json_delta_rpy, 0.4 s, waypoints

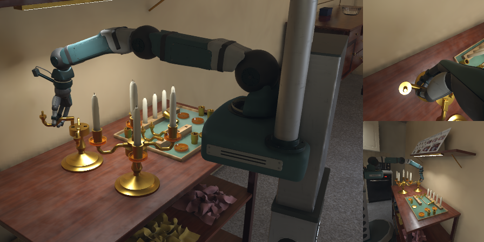R 773 4 929, -2 59 -81, 18 -79 -58, 4, tips 15 37 124, 23 56 125, 6 56 125. Base. Camera -178 981 1503, 38 -83 -40, -90 -43 2

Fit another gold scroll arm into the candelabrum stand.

{"arm": {"position": {"x": -0.7, "y": 1.4, "z": -5.7}, "rotation": {"roll": -0.1, "pitch": 0.5, "yaw": 0.0}, "grip": 0.00, "thumb": {"thumb_x": 3.6, "thumb_y": 19.0, "thumb_z": -7.0}, "index": {"index_x": -2.2, "index_y": -11.4, "index_z": -4.7}, "middle": {"middle_x": -0.8, "middle_y": -8.3, "middle_z": -4.1}}}
